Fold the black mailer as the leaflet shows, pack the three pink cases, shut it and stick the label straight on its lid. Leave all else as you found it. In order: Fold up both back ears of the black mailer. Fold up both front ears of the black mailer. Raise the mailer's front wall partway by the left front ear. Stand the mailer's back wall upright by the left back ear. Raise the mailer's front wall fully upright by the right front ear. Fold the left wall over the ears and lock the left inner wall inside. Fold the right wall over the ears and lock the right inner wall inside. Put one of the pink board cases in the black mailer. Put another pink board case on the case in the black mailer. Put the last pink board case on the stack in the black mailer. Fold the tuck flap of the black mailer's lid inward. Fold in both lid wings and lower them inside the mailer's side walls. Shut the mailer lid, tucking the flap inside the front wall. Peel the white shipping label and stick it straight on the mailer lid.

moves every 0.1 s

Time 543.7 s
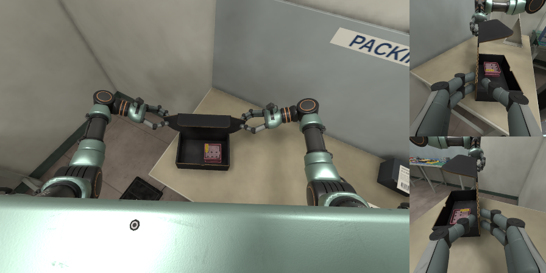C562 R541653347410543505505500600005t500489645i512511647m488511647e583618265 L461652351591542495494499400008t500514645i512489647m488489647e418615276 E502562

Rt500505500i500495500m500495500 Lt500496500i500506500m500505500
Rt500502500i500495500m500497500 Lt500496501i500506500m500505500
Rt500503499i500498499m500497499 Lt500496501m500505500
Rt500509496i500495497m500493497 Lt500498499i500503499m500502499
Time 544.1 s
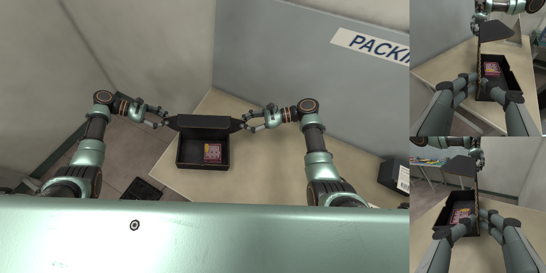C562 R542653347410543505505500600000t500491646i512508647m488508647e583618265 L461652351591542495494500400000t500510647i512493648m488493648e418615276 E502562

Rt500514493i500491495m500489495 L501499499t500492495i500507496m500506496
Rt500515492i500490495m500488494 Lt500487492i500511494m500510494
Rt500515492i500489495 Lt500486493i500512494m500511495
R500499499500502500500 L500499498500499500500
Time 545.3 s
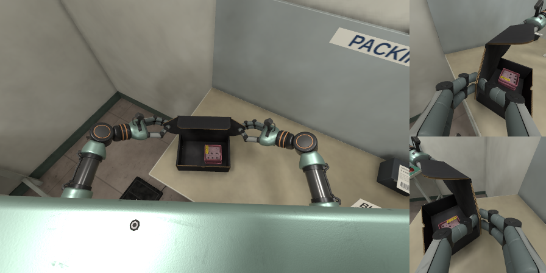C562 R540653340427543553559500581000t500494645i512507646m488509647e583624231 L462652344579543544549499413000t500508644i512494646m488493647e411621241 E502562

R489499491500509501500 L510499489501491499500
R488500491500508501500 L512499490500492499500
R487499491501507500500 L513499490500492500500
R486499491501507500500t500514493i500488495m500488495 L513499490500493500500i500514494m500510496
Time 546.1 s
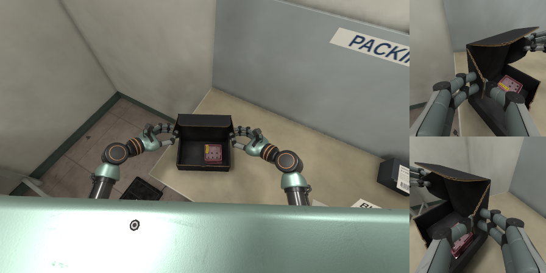C562 R531652334441543569576500565001t500491646i512512647m488506646e565624215 L470652337566542562568499427001t500510646i512490647m488495646e422623223 E502562

R488500499500503500500i500485495m500492496 L514500497500497500500
R488500498500502500500m500489495 L513500498501499500500m500510495
R489504494504500500500 L510503493504501500500
R491508489508498500500 L507507488507502500500
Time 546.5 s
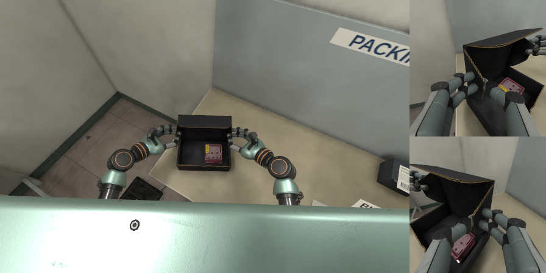C562 R529653332446539574580497560003t500491646i512515648m488508646e557623211 L472653335563539567572502431003t500510646i512487648m488494646e429623218 E502562

R492510486509496500500 L506510486509503500500
R493512486509496499500 L506512485509504500500
R493514487509496499500 L505514486509504500500
R493515488508495499500 L505515488509504500500
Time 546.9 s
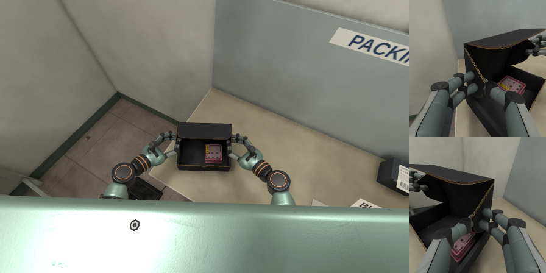C562 R528657327446528580580487558004t500491646i512516649m488509647e556621205 L472657330563528573573512432004t500510646i512486648m488493646e430621212 E502562

R493516489508495499500 L505516489509504500500
R494516490509496499500 L505517490509503500500
R494517490509496499500 L505517491509503501500
R494517492509496499500 L504517493509504501500
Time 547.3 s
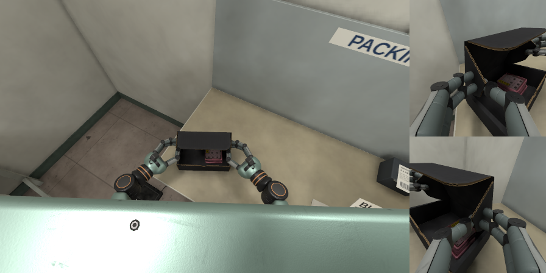C562 R528662324446517583580478556005t500492646i512517649m488509647e556620203 L472662326563517576573522435004t500510645i512485648m488492647e432620209 E502562

R494519492509496499500 L504519493509504500500
R494520494509496499500 L504520494509503500500
R494519496509496498500 L503519496509503501500
R495517497509497498500 L503518497509503502500
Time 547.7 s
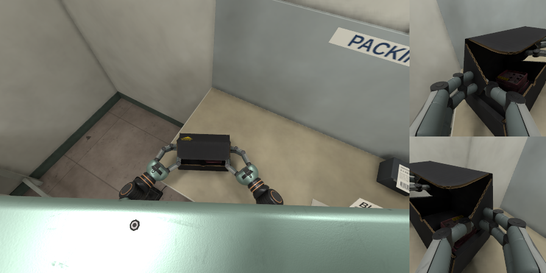C562 R527669320446505584579470553005t500491646i512517649m488509647e557621206 L472669323563505578573530439006t500512646i512484649m488492646e433621212 E502562

R495511499 L503512498505503502500
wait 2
R496503501
Ri500479492m500487494
Rt500504497i500490496m500498498
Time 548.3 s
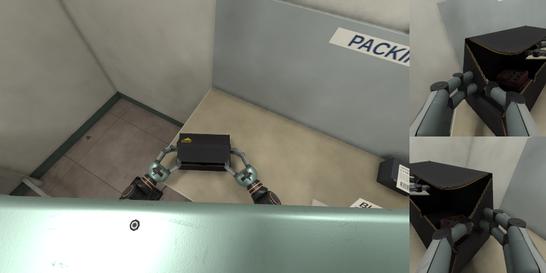C562 R527670320446503584579468552005t500491646i512518649m488510647e557622207 L472670323563502578573532440006t500512646i512484649m488492646e434622213 E502562

R497503500t500480501i500512499m500519501
Rt500465499i500523498m500531500
R498502500t500466500i500523499
R500500500t500478498i500520498m500522498 L502504500
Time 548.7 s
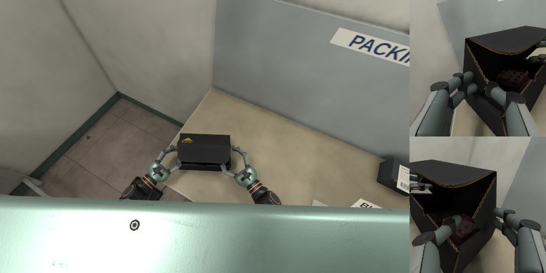C562 R527671319444504583578468554062t500459646i512538648m488537647e557622207 L473670323563502578573532440006t500512646i512484649m488493646e435622213 E502562

R502500498t500491499i500511499m500511499
R504500494i500505499
R506500489
R510500483m500501500
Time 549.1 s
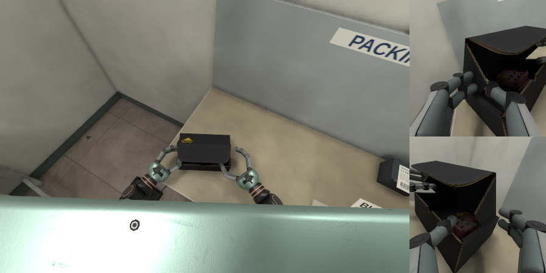C562 R528671316444504583577468554074t500454645i512545646m488545647e559621205 L473670323563502578573532440006t500512646i512484649m488493646e435622213 E502562

R513500479
R515500477
R515498479500499500500
R511492492494492498500
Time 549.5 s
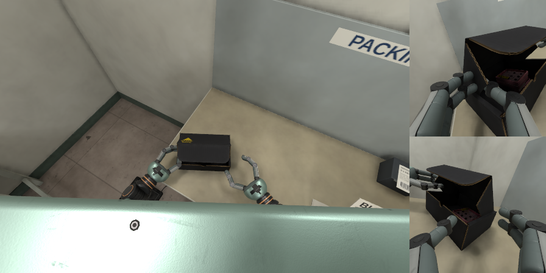C562 R534671307442506581576468557074t500454645i512545646m488545647e564617199 L473670323563502578573532440006t500512646i512484649m488493646e435622214 E502562

R508485507488484496500
R507482515485482495500
R507482516484481494500
R506482515484481494500
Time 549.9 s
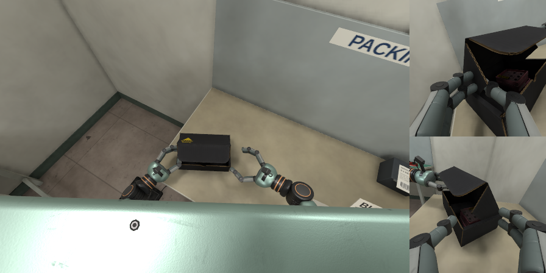C562 R536664311424527559554478581075t500454645i512545646m488545647e580617203 L473670323563502578573532440006t500512646i512484649m488493646e434622213 E502562

R506483515484482495500
R506482515483481495500
R506483514484482495500
R506482515484481494500
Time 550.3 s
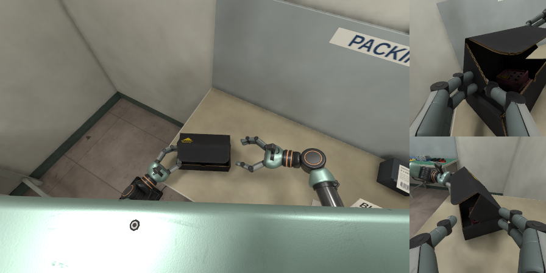C562 R539656317414544527528496596075t500453645i512545646m488545647e590620220 L472670323563502578573532440006t500512646i512484649m488493646e434622213 E502562

R504483515484482494500
R498485513486484495500
R490487510489487497500
R476490507493491498500
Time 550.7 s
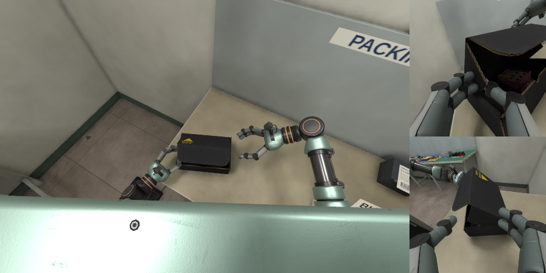C562 R536650321414552499507513599075t500453645i512545646m488545647e586623241 L473670323563503577573532439004t500511646i512486649m488494646e434622213 E502562

R464494503497496499500
R457496501
R456497501
R463501501
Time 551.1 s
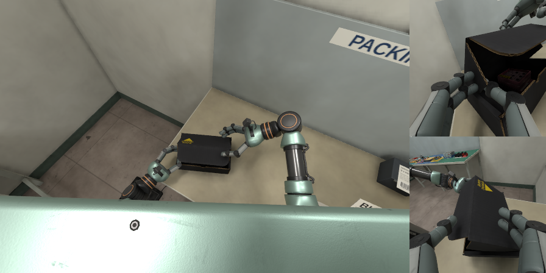C562 R518649323415552496505515599075t500453645i512545646m488545647e568627246 L473670323564503577573532439004t500511646i512486649m488494646e434622213 E502562

R474506500
R482510500 Lm500510496
R487511500
R493507500
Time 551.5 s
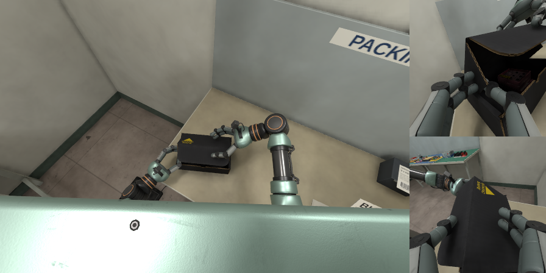C562 R511654323415552496505515599075t500453645i512545646m488545647e558627246 L473670323564503577573532439004t500511646i512486649m488494646e434622213 E502562

hold
R501500499
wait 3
Lt500492497i500510497m500505498
L500503498t500499500i500501500m500501500
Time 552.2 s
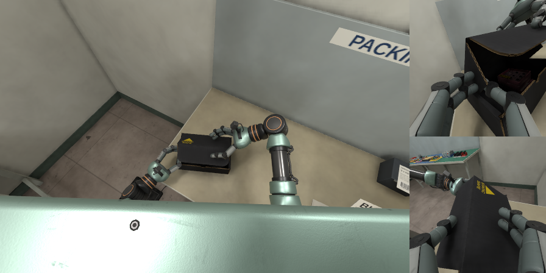C562 R511654323415552496505515599075t500453645i512545646m488545647e558627246 L473670323564503577572532439004t500512646i512486649m488494646e434622213 E502562

L500503497500502501500t500501500i500498500m500498500
Lt500503500i500497500m500497500
L499501498t500504499i500496499m500496499
L499499497t500508499i500494499m500490500
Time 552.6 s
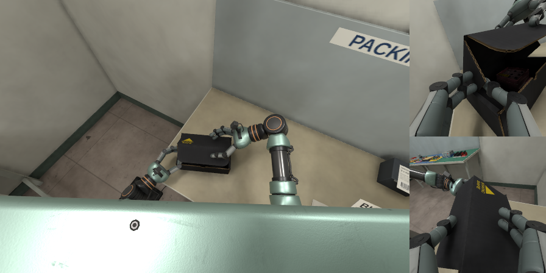C562 R511654323415552496505515599075t500453645i512545646m488545647e558627245 L473671322564504576571532438011t500515646i512483649m488491646e434622213 E502562

L497499493t500513499i500490498m500484500
L493500488t500509500i500493499m500486501
L489500483i500496499
L486499479
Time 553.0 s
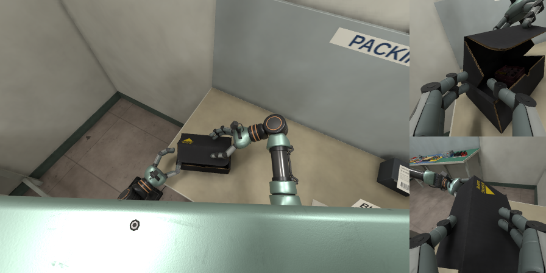C562 R511654323415552496505515599075t500453645i512545646m488545647e558627245 L470671317565504576571533438033t500526646i512475647m488476647e431620210 E502562

L484499476
L483497477
L481489486
L479481496
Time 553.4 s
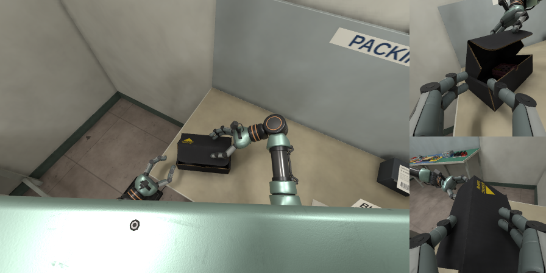C562 R511654323415552496505515599075t500453645i512545646m488545647e558627246 L462669309565504576571533438034t500526646i512474647m488475647e423616204 E502562

L478478500i500501500
L479478501
L488486500
hold
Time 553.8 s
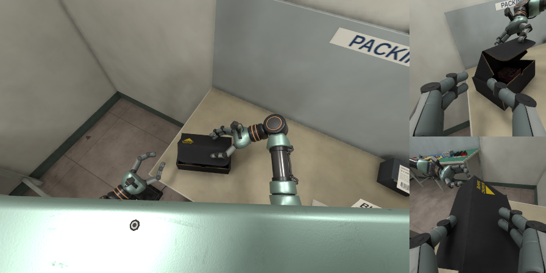C562 R511654323415552496505515599075t500453645i512545646m488545647e558627245 L454661309565504576571532437033t500526646i512475647m488475647e413611202 E502562

hold
hold
hold
L500500500
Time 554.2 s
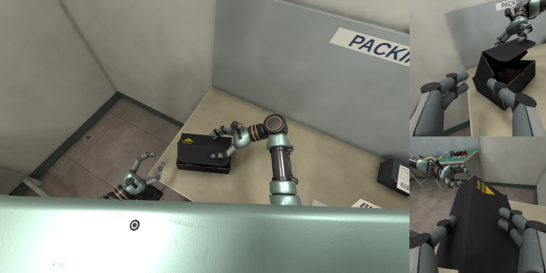C562 R511654323415552496505515599075t500453645i512545646m488545647e558627245 L454661309565504576571533438033t500526646i512475647m488475647e413611202 E502562

hold
Rt500501500 L500500500
hold
Rt500501501
hold
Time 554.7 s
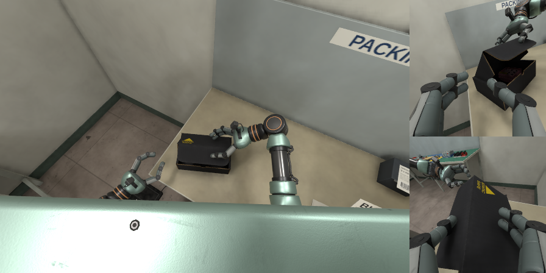C562 R511654323415552496505515599075t500453646i512545646m488545647e558627245 L454661310565504576571533438033t500526646i512475647m488475647e413611202 E502562

R500500499501500499500
R501504495504503499500
R502508490507505500500
R502512491509504500500t500500499
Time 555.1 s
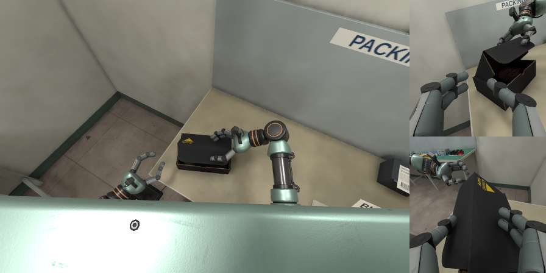C562 R511656320415553504509508599074t500454646i512545646m488545647e558627240 L454661310565504576571533438033t500526646i512475647m488475647e413611202 E502562

R501513495509502499500
R500513498506501499500
R500513501504500499500
R501513503
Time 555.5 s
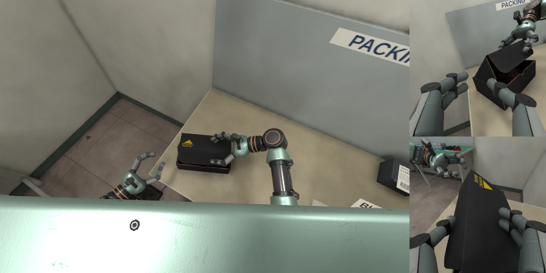C562 R511661321416553509510499599077t500452645i512545646m488546646e557627236 L454661310565504576571533438033t500526646i512475647m488475647e413611202 E502562

R501512502501500500500
R501511501502500500500
R500511499503500500500t500503500
R500512497505500499500t500504500m500497500
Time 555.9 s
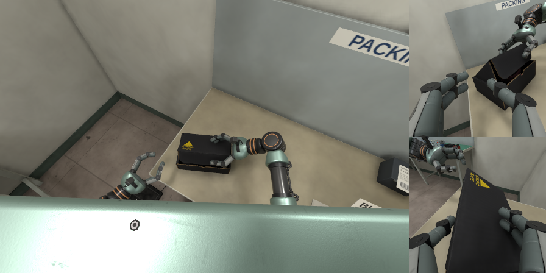C562 R511665321416552513510493599078t500451645i512545646m488548646e558627236 L454661310565504576571533438033t500526646i512475647m488475647e413611202 E502562

R500512496507500499500
R500512496507500499500t500505500m500496501
R500512496507500499500
R500511496506500499500m500495501
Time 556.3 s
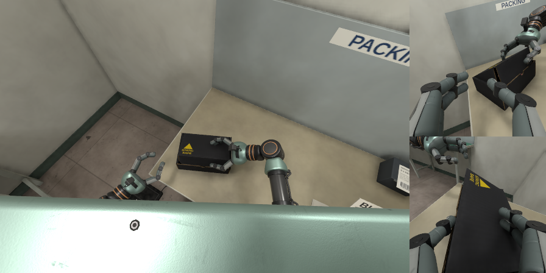C562 R511669320417552520510479597077t500452645i512545646m488548646e557627231 L454661310565504576571533438033t500526646i512475647m488475647e413611202 E502562

R500509497505500499500t500505500
R500506498502500499500m500494501
Rm500493501
Rt500504501
Rt500503500i500499500m500496500
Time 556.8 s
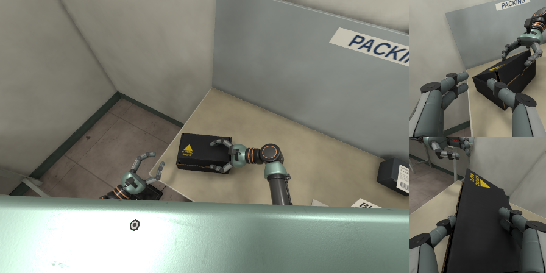C562 R511670319417551522510474596076t500453646i512545646m488548647e556627228 L454661310565504576571533438033t500526646i512475647m488475647e413611202 E502562

Rt500505500i500496500
Rt500508499i500493500m500493500
R500504498496500500500t500510499i500492500m500491500
R500505496494500501500t500507500i500496500m500493500
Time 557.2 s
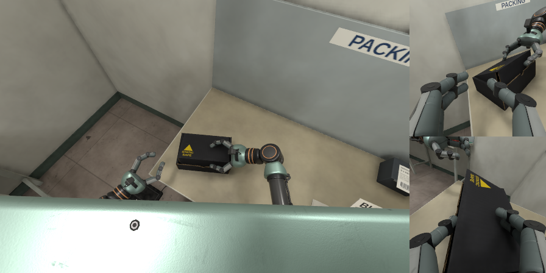C562 R511671318417552521510476597070t500457645i512539646m488550646e557627228 L454661310565504576571533438033t500526646i512475647m488475647e413611202 E502562

R500505496490500501500t500502500i500501500m500494500
R500505496486500501500t500499500i500503500m500494500
R501505496486500501500t500503500i500499500m500490501
R501505496487500501500t500503500i500499500m500490501
